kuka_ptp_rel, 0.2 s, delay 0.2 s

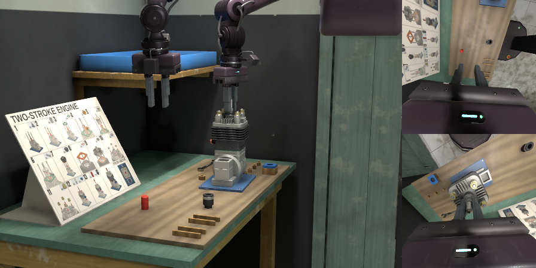R joints 87 51 -108 105 -70 -7 -17, 445 -231 241, 0 0 -100, 35 94 1, 15. L joints 102 28 -120 91 -60 13 -114, 522 118 293, 1 -11 -99, -100 -5 0, 26. Torso joints 918. Base. Camera -92 1473 475, 34 -92 -17, -94 -35 0

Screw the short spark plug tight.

R: PTP_REL {A1 -1.80, A2 0.74, A3 2.52, A4 0.10, A5 -0.94, A6 -0.74, A7 22.57}
R: GRIP(9.8)
L: PTP_REL {A1 0.11, A2 0.00, A3 0.04, A4 0.01, A5 -0.10, A6 0.10, A7 0.01}
SET_torso({t1 -1.1})
